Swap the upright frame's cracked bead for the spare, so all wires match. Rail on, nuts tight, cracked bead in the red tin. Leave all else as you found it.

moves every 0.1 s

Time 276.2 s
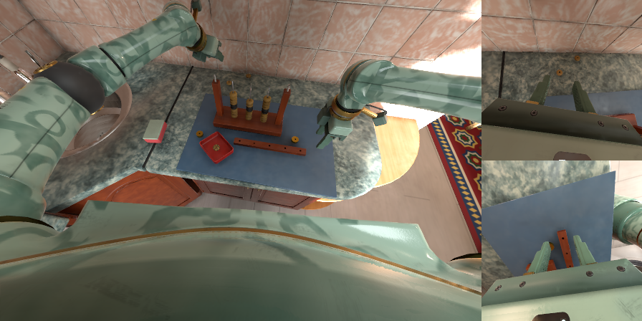C564 R563614324500600500482500402045e619544281 L476598407529574561591500458044e419556313

R497499501 L494499498 B501501494
R496499502500499500500 L493500497500498500500 B501501493
R495500502500498500500 L490500496 B502502491
R494500502500497500500 L488499495500498500500 B502502489
R493499503500497500500 L486500495500497500500 B502502487
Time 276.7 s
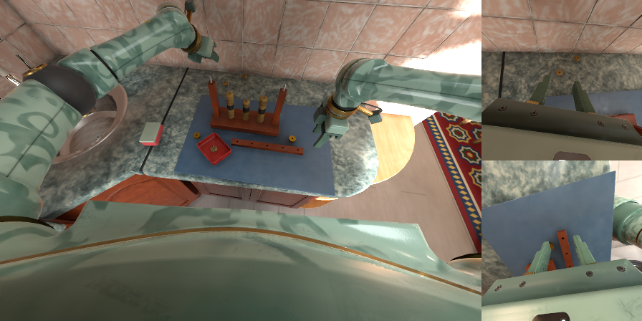C564 R560614325500600500485500401045e617544283 L471598405527574562592500461044e414556312

R493499502500498500500 L485500494500497500500 B502503486
R492500503500497500500 L484499493500497500500 B503503485
R491500504500496500500 L481499493500497500500 B503503483
R490499504500496500500 L480500493500497500500 B503503482
R490499503500497500500 L480500491500496500500 B503503480
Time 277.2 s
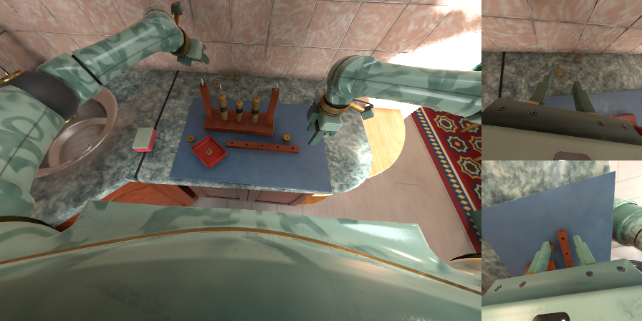C564 R556614327500600500492500400045e614544287 L461598401523574563594500466044e406557308

R489499503500496500500 L479500489500496500500 B504504479
R488500503500496500500 L479500489500496500500 B504504479
R487500504500496500500 L477500490500495500500 B504504478
R488500504501495501500 L477500489499495500500 B504504477
R488500503501495501500 L478499487499496500500 B504504477
